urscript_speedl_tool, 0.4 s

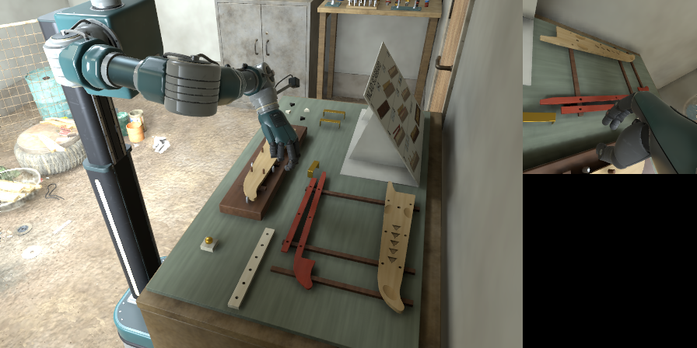R 36 599 880, -1 100 0, 51 0 -86, 28, tips 15 25 125, 24 68 126, 6 69 126, -10 40 66, -21 39 59. Base. Camera 700, -3 59 81, 100 4 0

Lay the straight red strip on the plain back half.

speedl(in_tool([-0.038, 0.113, 0.027, -0.01, 0.00, -0.70]), a=5)
rq_move(214)
set_thumb([0.000, 0.013, -0.004])
set_index([0.000, -0.006, -0.003])
set_middle([0.000, -0.009, -0.002])
set_ring([0.000, 0.001, -0.002])
set_little([0.000, 0.000, -0.003])
set_base([0.000, 0.000, 0.000])
